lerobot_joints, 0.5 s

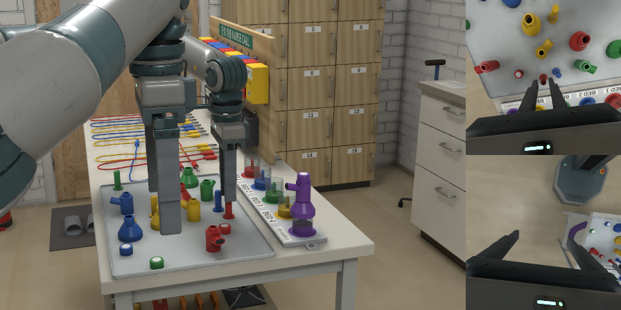R joints 106 66 -82 125 -71 105 -118, 445 -348 251, 0 0 -100, 0 100 0, 128. L joints 96 28 -104 95 -85 78 -114, 632 119 62, 0 0 -100, 0 100 0, 28. Torso joints 638. Base. Camera 379 -1045 540, 21 93 -31, 97 -23 -1
{"right_j1.pos": 106.4, "right_j2.pos": 66.2, "right_j3.pos": -81.6, "right_j4.pos": 125.3, "right_j5.pos": -70.7, "right_j6.pos": 104.9, "right_j7.pos": -117.8, "right_grip.pos": 100, "left_j1.pos": 96.2, "left_j2.pos": 27.6, "left_j3.pos": -104.1, "left_j4.pos": 94.7, "left_j5.pos": -85.5, "left_j6.pos": 78.1, "left_j7.pos": -113.9, "left_grip.pos": 22, "t1.pos": 637.6, "forward.pos": 0.0, "left.pos": 0.0, "turn_left.pos": 0.0}

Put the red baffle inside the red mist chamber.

{"right_j1.pos": 106.4, "right_j2.pos": 66.2, "right_j3.pos": -81.6, "right_j4.pos": 125.3, "right_j5.pos": -70.7, "right_j6.pos": 104.9, "right_j7.pos": -117.8, "right_grip.pos": 100, "left_j1.pos": 95.6, "left_j2.pos": 27.4, "left_j3.pos": -104.4, "left_j4.pos": 94.4, "left_j5.pos": -86.1, "left_j6.pos": 77.7, "left_j7.pos": -113.9, "left_grip.pos": 22, "t1.pos": 637.6, "forward.pos": 0.1, "left.pos": -0.1, "turn_left.pos": 0.0}
